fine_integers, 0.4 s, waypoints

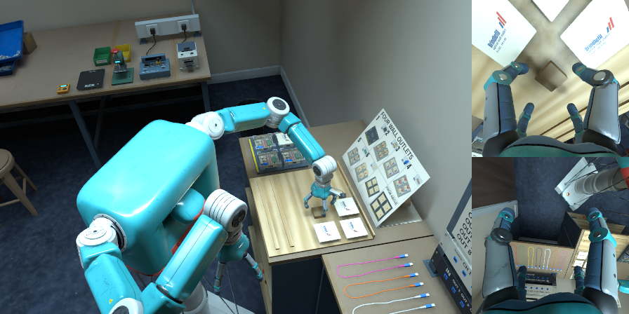R 382 -172 1314, 0 0 -100, 0 100 0, 126, tips 0 -73 123, 72 0 123, 0 72 123, -72 0 123. L 419 441 891, 0 0 -100, 59 -81 0, 88, tips 0 51 123, 51 0 123, 0 -50 123, -51 0 123. Base. Camera 682 -598 2170, -38 62 -69, 88 47 -7
38186,-17202,131441,5,-31388,22,12610,0,-7256,12321,7238,0,12328,0,7238,12328,-7239,0,12327,41920,44054,89107,29807,9759,1,8809,0,5105,12330,5073,0,12344,0,-5044,12347,-5145,0,12284,0,0,0

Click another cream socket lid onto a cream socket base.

38194,-17216,131412,1,-31388,19,12610,0,-7253,12323,7235,0,12329,0,7235,12329,-7235,0,12329,48209,35482,88399,29765,9881,-25,8815,0,5153,12358,5066,0,12340,0,-5077,12346,-5154,0,12276,-2,15,-4
